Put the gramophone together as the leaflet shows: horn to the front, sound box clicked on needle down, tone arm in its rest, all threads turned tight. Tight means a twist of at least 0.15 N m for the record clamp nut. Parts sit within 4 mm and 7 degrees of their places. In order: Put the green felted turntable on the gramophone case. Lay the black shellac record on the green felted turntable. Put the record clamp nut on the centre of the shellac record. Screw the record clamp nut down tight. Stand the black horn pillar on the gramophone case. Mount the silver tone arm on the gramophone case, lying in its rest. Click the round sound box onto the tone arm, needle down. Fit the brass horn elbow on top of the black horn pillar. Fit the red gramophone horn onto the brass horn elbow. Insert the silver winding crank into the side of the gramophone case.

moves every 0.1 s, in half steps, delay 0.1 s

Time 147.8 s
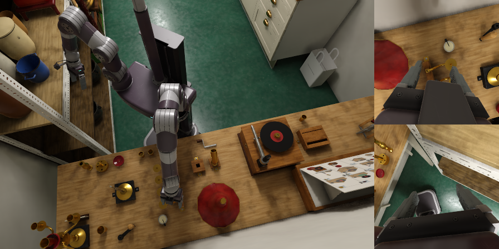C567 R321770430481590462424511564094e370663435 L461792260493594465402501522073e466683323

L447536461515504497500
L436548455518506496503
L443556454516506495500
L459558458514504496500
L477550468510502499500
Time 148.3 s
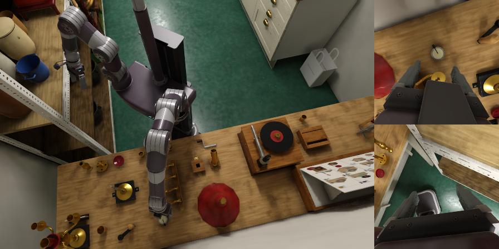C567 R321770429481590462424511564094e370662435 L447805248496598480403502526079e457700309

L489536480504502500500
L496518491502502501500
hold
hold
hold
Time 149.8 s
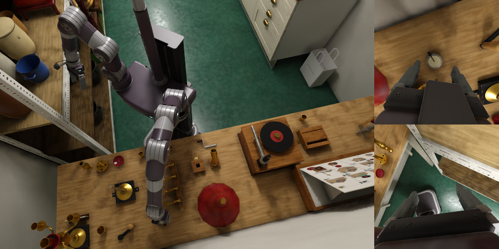C567 R321770430481590462424511564094e370662435 L446810245496598483404501527079e456706305

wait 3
Re509508496 L504520500
L506542497
L507556495500498500500
L506552494
L504544498
L501530498
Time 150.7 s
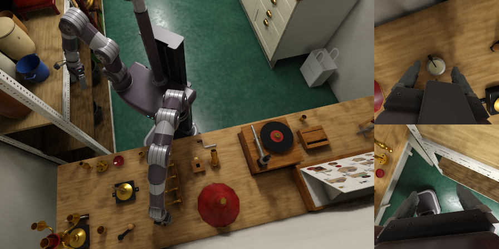C567 R321770429481590462424511564094e372663434 L447822244496599483403501526079e457717302

L501514498
L502504501
hold
L499498502499500502460
L499498502499500502460
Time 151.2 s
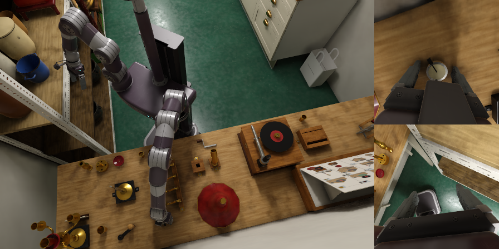C567 R321770430481590462424511564094e371663435 L447825244496598483403501526079e457719302

L500498500500500500460
L502498501500500500490
L502498501500500500490
L501498503500500500490
hold
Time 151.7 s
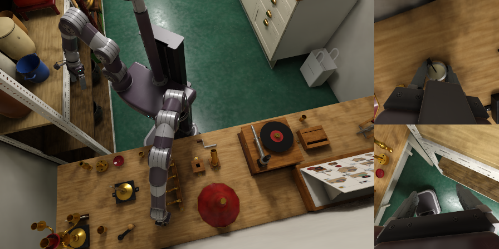C567 R321770430481590462424511564094e371663435 L447825243496598483403500526047e457719302

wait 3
L502474501
L499448502
L487424507502496505500
L473408512504490514500
L461400517505484519500
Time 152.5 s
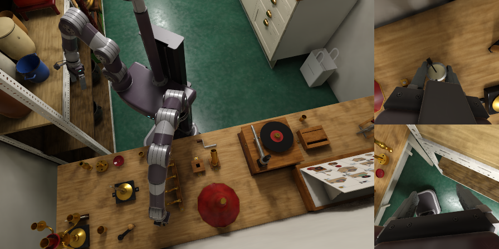C567 R321770430481590462424511564094e372663435 L445813244494598483403498524047e457708305

L454398520507482525500
L456396525508480527500
L461394528509480528500
L468394532511480529500
L474394534510478531500
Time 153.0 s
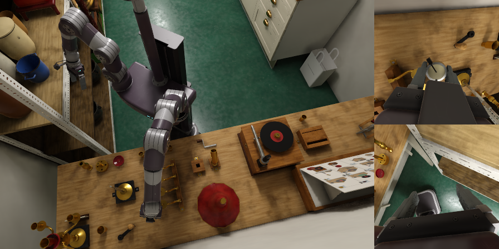C567 R321770430481590462424511564094e371663434 L434787250475596486403475506047e458690315

L484396537508478530500
L492398542508478530500
L504412541509478528500
L512432539509480526500
L512470527507486520500
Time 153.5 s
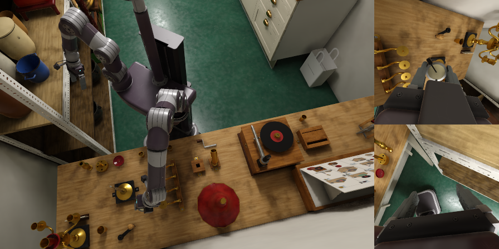C567 R321770430481590462424511564094e371663434 L432762260454587485414452485047e465675328

L508500514504492514500
L504510505
L502504501
hold
hold
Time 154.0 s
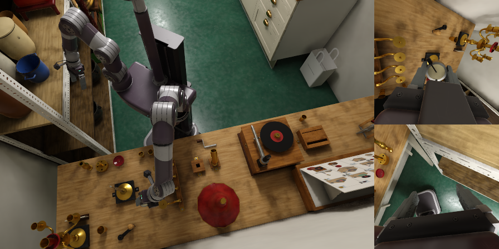C567 R321770430481590462424511564094e371663434 L433761262448584484419445479047e466675329

B500500501
B499501507
B497503519
B495504533
B493506546
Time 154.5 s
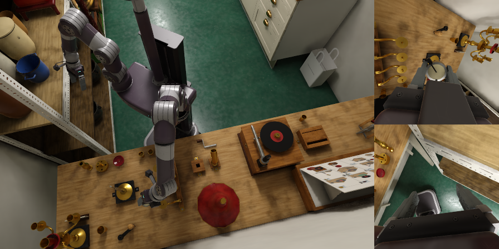C567 R321770426482590461422511561094e372663432 L439761263449584482419446476047e472675331

B491507557
B489508565
B489509572
B488510576
B488509578
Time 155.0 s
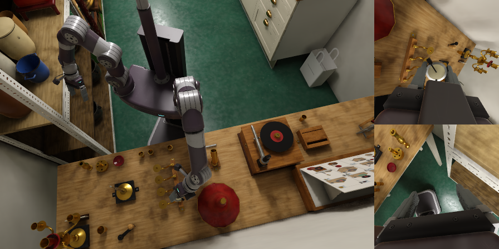C567 R328770402492590458410511542094e376663418 L480761270454584471427445459047e498675345

B488509575
B489509571
B490508564
B491507555
B493505544
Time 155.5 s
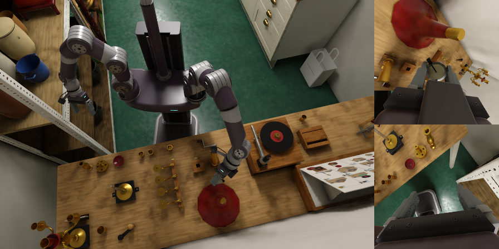C567 R342769377503590457402511517094e384663406 L523761289463584460440445441047e520675365

B495504531
B498502516
B499501508
B499502513
B499505525
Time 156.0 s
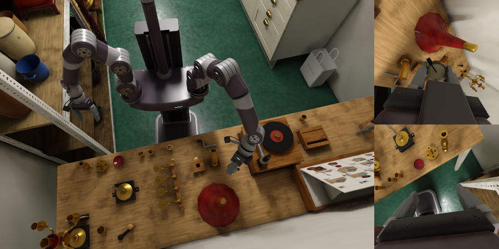C567 R348770370506590458401511509094e387663403 L535761298466584457445445437047e525675372

B498509539
B497511552
B496513562
B495514570
B495515574
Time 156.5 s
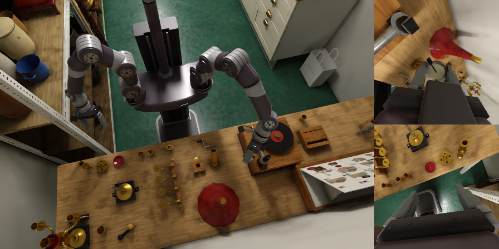C567 R364770355514590460401511491094e398663393 L561761316474584452457445428047e540675390

B495515576
B495515575
B495515572
B496513566
B497512557
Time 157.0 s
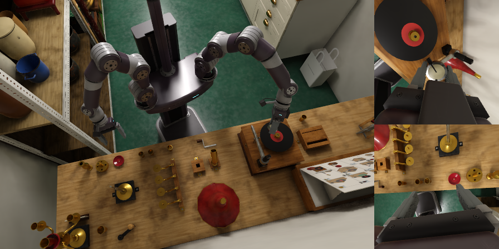C567 R394770338524590465407511465094e415663383 L594761354488584446478445419047e553675418

B497509546
B498507534
B499504520
hold
hold
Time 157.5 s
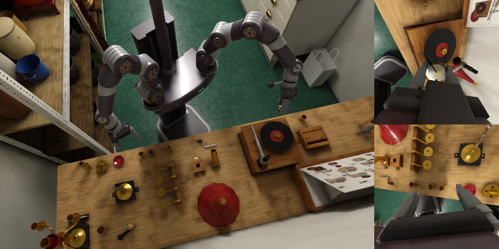C567 R409769333528590468412511453094e423663381 L606761375495584445489445417047e556675430

L498498499
hold
hold
R515498502501488503500 L497502505507494495500
R531496502501476507500e511490497 L492506507518488489500e488494498
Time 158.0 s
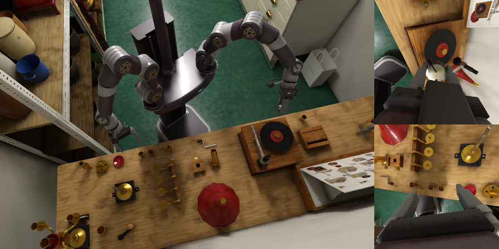C567 R409770332528591468413511452094e423663381 L606761374496584446489446417047e555674430

R543496501500468509500e515486497 L487508507525484484500e464482491
R546496501500466509497 L484508507524482482500
R547496502500464509500 L483510506522480478500
R547496502500462509500 L483512506517480475500
R546496501500462509500 L480514503507480472500
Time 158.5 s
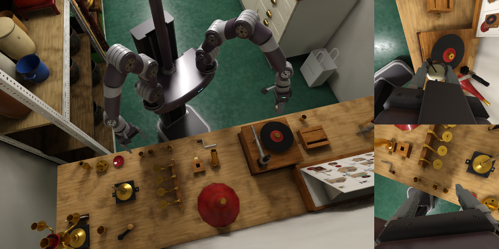C567 R421769332528593477430504429091e429661381 L602765376517592465496465406047e545669427

R544496500501464507500 L475514500497480473500
R539496499499466506500 L472510496487484479500
R535496499499470506500 L473506494479486484500
R534496501499470506496 L478508499479488488500
R537496500496468507500e505498498 L481506501481492494500e451550541
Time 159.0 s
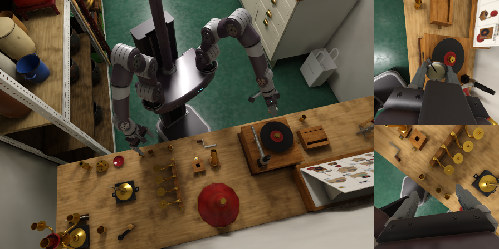C567 R432768332527595486455499410091e432660382 L596768374541583462503457410047e537669428

R532496500497470505500 L486506501485496498500
R521498500 L488504500491498500500
R507498499500494500500
L499502502
hold
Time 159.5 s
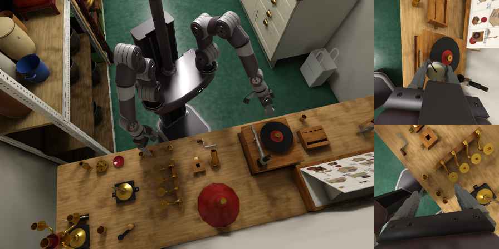C567 R438768331525596489471496404087e433660381 L594769374545578457505450414047e531676433

R499498502 Le504496498
hold
hold
Le503498499
hold
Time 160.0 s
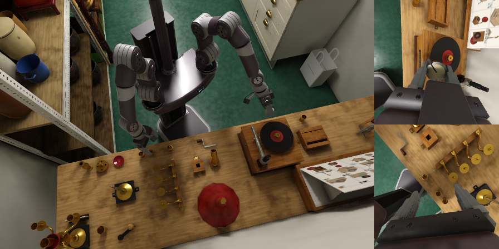C567 R438768331526596489471497404087e433659381 L594769374544579457505450414047e531676433

Le505494496
Le505494496
Le505494496
R509498500499492502500 L494502499496500500500e501496498
R525498500497478505500e503498502 L488504498489498499500e491510508
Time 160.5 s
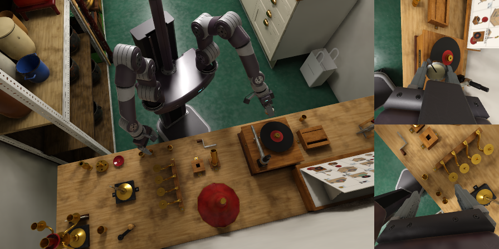C567 R438768331525596489473496404087e433659380 L593769374544579457505449414047e531676433

R539496499496468507497 L480508495479494497500e487514511
R545496498495464509500 L475510495467490497500e488512509
R543496497493462508500e513502501 L476510498458484497500e495510504
R543496497494462506500e512504502 L478510502457482499500e507506495
R543496497494462506500 L477512501462486506500e516504488
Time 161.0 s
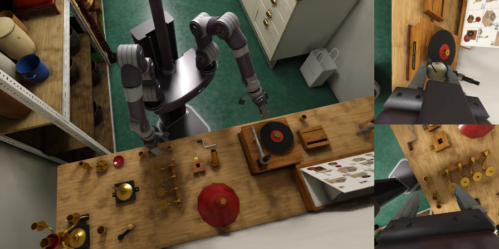C567 R449768331521598492506491401084e437659381 L587772372548566441511429430047e530678434

R545494498494464506500 L473510494465492513500e521508487
R546496496494464506497e514500496 L473510494466494515500e526508483
R546496496493464508500e514504499 L474508497467494518500e530510480
R546496496492464507500e514506499 L474508497467496518500e528516484
R546494496493462505500 L477506496469496519500
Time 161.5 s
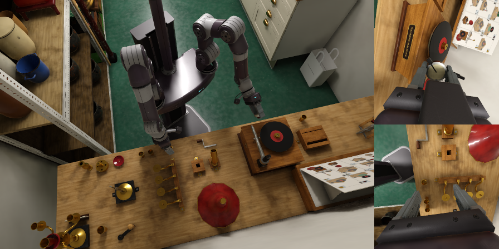C567 R462767330516599493539487409081e441659380 L580775371544551426526414456047e537680429

R549496495493462505500e507500495 L477506496469496522500e509530500
R549496495491464504500 L480504495469496522500
R551496495491464504497 L480504498474496517500
R551494495490464506500 L488502500484498512500
R540496498493472505500 Le479512516
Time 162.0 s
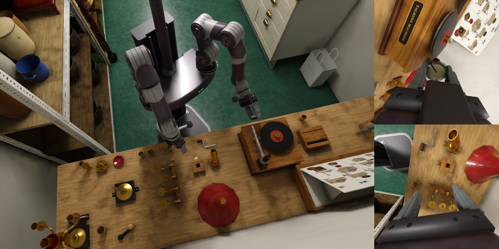C567 R475766328513599490568484429078e445660378 L576776370539539417542412478047e535689432

hold
R504500500
hold
hold
hold
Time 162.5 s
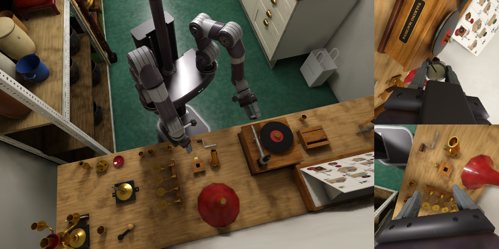C567 R478766328512599489572483433078e446661377 L576776370538540417542412478047e534689433

hold
R497498501
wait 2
R499498502500498500500
hold
L499496502502500501500
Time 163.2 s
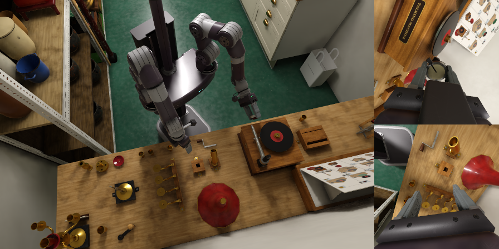C567 R478766328513599489573484433078e446660377 L576776370538540417542412478047e535689433

L506480506511500501500
Re500498500 L514462512520500505500e484444516
Re500500500 L520446518527500506500e482424520
Re500502500 L522440522531500506500e480418519
Re499504502 L522438522533500507500e478422519
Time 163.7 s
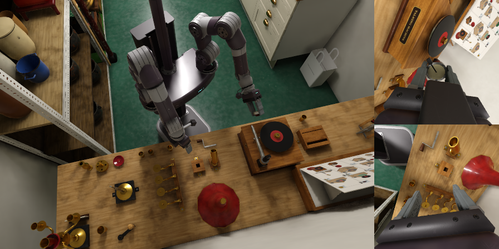C567 R478766328512599489573484433078e446661377 L579767373536556425546419462047e530675437

L522440522533500507500
L520448518528498504500
L515462513520498502500
L512468511517500503500
L512470511514500503500
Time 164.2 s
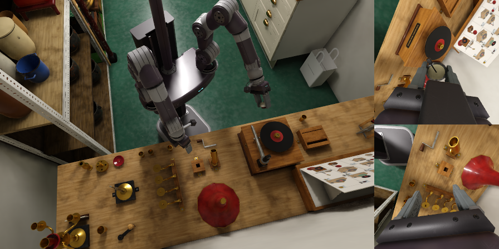C567 R478766328513599489573484433078e446661377 L584755377534573440549432445047e527662440

L508476509512500502500
L505480507511500501500
L505482507508500502500
L505482507508500502500
hold
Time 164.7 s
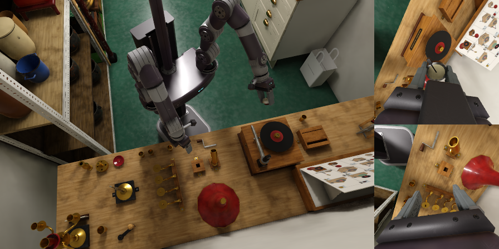C567 R478766328513599489573484433078e446661377 L586750379532579447551439439047e527657440

hold
hold
hold
L487528515515498506500
L475558532528496511500
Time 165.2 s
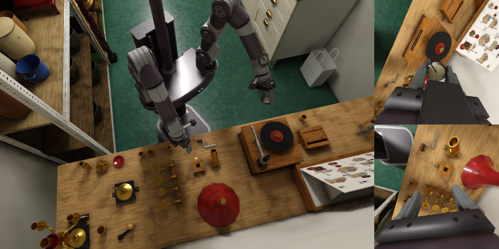C567 R478766328513599489573483433078e446661377 L585752381531582451552443437047e527657439

L480566539532494509500
L491558536531494502500
L505544516519496495500e518518473
Re501496498 L515530490502498488500e511512485
L524516474489498482500e517514478
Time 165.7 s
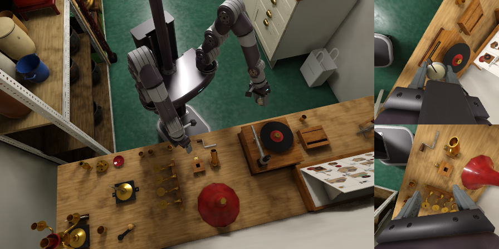C567 R478766328513599489573483433078e446661378 L584766386532590469555456429047e532660432

L532508468483498481500e520512477
L535502467480498479500
L533500470478498478500
L529496468477498480500
L521496466475500483500
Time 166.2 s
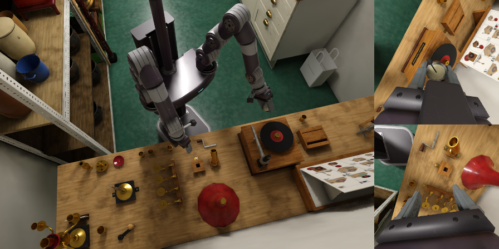C567 R478766328513599489573483433078e446660377 L593767377548576456546436439047e538664426

L514492462473502487500
L508492465472504489500
L503492479482504492500
hold
hold
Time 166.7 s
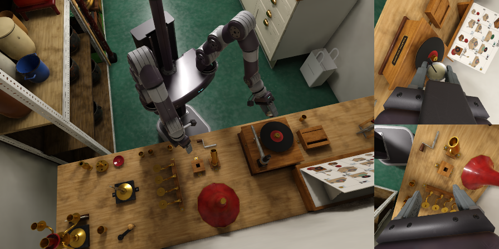C567 R478766328513599489573484433078e446660377 L595766369552563442539422451047e542667423

hold
R522498498493490501500 L486506501490502501500
R549496495487480502497 L470514499478504502500
R568494493483474502500e513500498 L461518496469506506500e524528486
R577492491480470503500e531504494 L459518495466506508500e529538485
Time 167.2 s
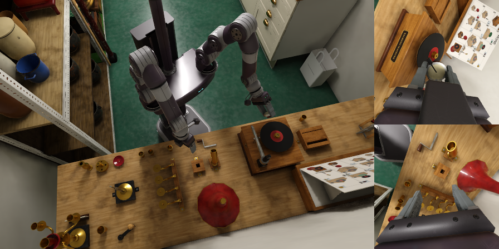C567 R487765327513598483580480444075e449661377 L590769369550556433540417460047e546671421

R579492490480468503500 L458516497464506512500
R581492491480466503496 L460514498464504514500
R581492491480466503500 L461518501465504517500
R581492491480468503500 L460518502467504518500
R581492491480468503500 L461516503468502521500
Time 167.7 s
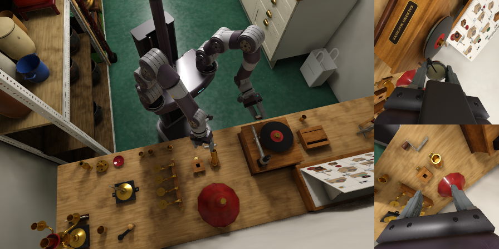C567 R508763324516594470594476474071e459663375 L579774368541538417550415486047e556683416

R580492492480468503496 L464514503468502521500
R578490492480468503500 L467512502468502521500
R581490491478466502500 L469512501469502522500
R581492491478466502500 L471510502470502520500
R581492491480468503496 L473510503471502518500
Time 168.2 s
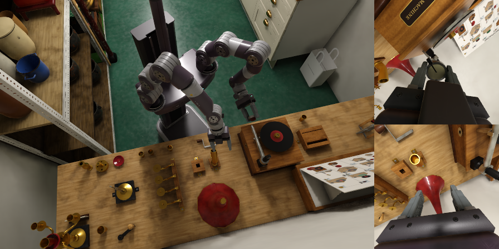C567 R530762322523588459597478507067e470668374 L571777368534520408566425508047e565700411

R581490491480468503500e525512496 L477506501475502516500e503550499
R580490492480466503500 L484504500482502511500
R578490492479466504500 L487500502490502506500
R579490490479468504496
R581492491480468503500
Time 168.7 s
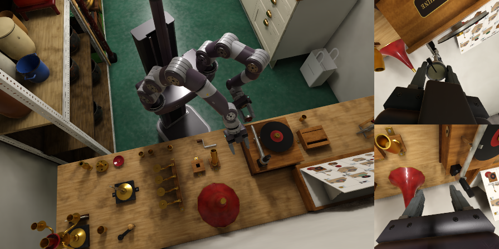C567 R552760320533581452591486539059e481674373 L568779368532509406573433518047e566708411

R580492492480466503500
R577490493480466503500
R573488493481470501497
R561492493484474500500
R547492494487480502500
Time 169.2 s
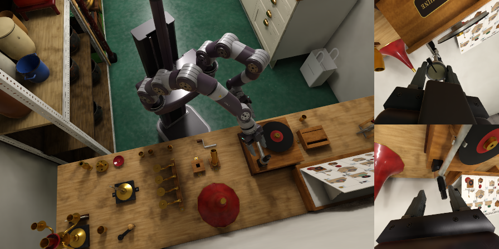C567 R572758319544574450577497563056e490682372 L568779368531510406573433517047e566708411

R523494497493490501500
hold
hold
hold
hold
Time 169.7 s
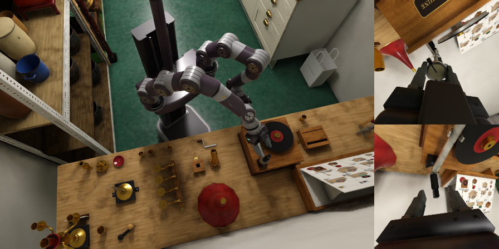C567 R575758318546573450574499567056e492684371 L568779368531510406573433517047e566708411

R498498499
hold
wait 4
R496498500 L497498498
hold
hold
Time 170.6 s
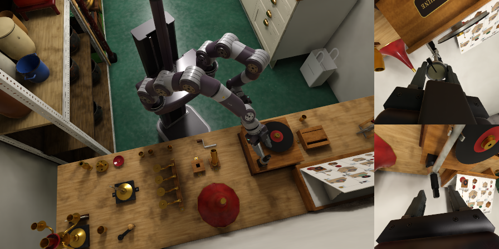C567 R575758318546573450574499567056e492684371 L568779368531510406573433517047e566708410

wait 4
R504514489500498500500
R513530477
R519540470501498503500
R519540470 L499498497
R515532474 L502498485503498499500
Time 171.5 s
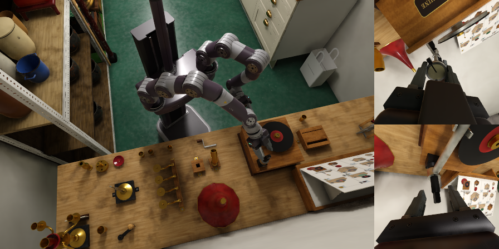C567 R579764313546574451574500568056e496691367 L568779368531510406573433517047e566708410

R510522483498500499460 L505496471505498498500
R505510491500500500460 L504496468505500498500
R499502497500500500461 L503496474
L503498479
L501498482
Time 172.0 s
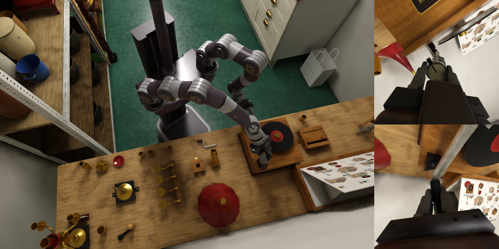C567 R581769310545574450574500568023e499695365 L570779361532512406572432516047e561705405

R498498503 L500498484
R496498507 L501496487
R497498510 L500496488
R496498511 L501496487
R495498513 L502496480
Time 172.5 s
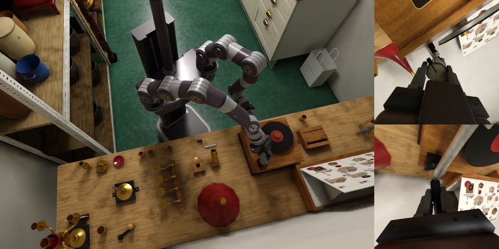C567 R581769310545574450574501567023e499695365 L570779358532513406572433516047e560704404

R496498516 L504494477
L504494477
R496498516503498499500
hold
hold
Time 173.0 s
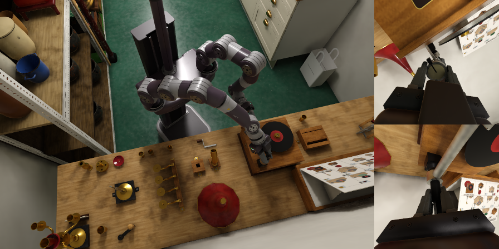C567 R581769310546573450574501568023e498695365 L570779358532514406572433515047e560704404

hold
R495498513 L503494483499500497500
R497498510 L500496488
R498498508 L499496493500500500500
R497498505 L498498499
R497498501 L498498503
